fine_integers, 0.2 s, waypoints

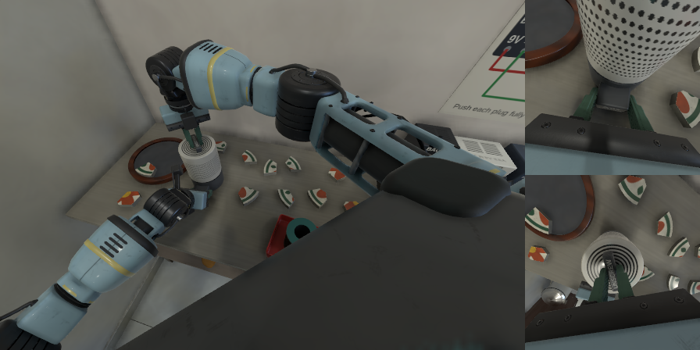R 647 -88 950, 0 0 -100, -5 -100 0, 15. L 590 -45 787, 55 -42 -72, -61 -79 -1, 50. Base. Head -30 51. Camera 158 -38 1351, 54 -31 -78, -50 -87 0
64682,-8848,94978,31394,-709,-61,1543,58985,-4480,78666,25686,-8745,10391,4990,0,0,0,-5212,8943

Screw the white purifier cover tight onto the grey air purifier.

64748,-8932,94897,30439,-7755,-65,39,58905,-4447,78645,25673,-8760,10499,3998,45,75,-2,-5199,8937
